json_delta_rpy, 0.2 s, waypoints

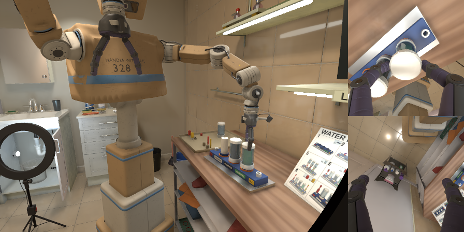R 293 -187 1301, 0 0 -100, 0 100 0, 126, tips 0 -74 146, 0 74 147. L 489 317 968, 0 0 -100, 51 -86 0, 48, tips 0 32 145, 0 -32 146. Base. Camera 815 -481 1286, -69 69 -22, 71 70 -2

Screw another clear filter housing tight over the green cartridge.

{"right": {"index": {"index_x": 0.0, "index_y": -0.1, "index_z": 0.0}}, "left": {"position": {"x": 0.4, "y": 0.3, "z": 0.4}, "rotation": {"roll": 0.1, "pitch": -0.4, "yaw": -28.0}, "grip": 0.26, "thumb": {"thumb_x": 0.0, "thumb_y": -34.2, "thumb_z": -13.4}, "index": {"index_x": 0.0, "index_y": 48.0, "index_z": -22.9}}, "base": {"forward": 0.0, "left": 0.1, "turn_left": 0.0}}
